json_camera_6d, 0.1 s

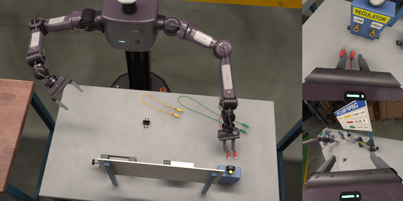R -399 -7 1824, 76 64 11, -65 76 4, 110. L 434 271 1981, 11 91 40, -99 15 -6, 34. Base. Camera 1954, -1 -44 -90
{"right": {"position": [-0.399, -0.007, 1.824], "rotation": [0.062, 0.100, -0.993, -0.646, 0.763, 0.036], "gripper": 0.110}, "left": {"position": [0.434, 0.271, 1.981], "rotation": [0.113, 0.386, -0.916, -0.987, 0.147, -0.060], "gripper": 0.034}, "base": [0.000, 0.000, 0.000]}

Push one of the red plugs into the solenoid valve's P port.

{"right": {"position": [-0.399, -0.007, 1.824], "rotation": [0.062, 0.100, -0.993, -0.646, 0.763, 0.036], "gripper": 0.110}, "left": {"position": [0.435, 0.277, 1.986], "rotation": [0.094, 0.389, -0.916, -0.991, 0.124, -0.049], "gripper": 0.034}, "base": [0.000, 0.000, 0.000]}
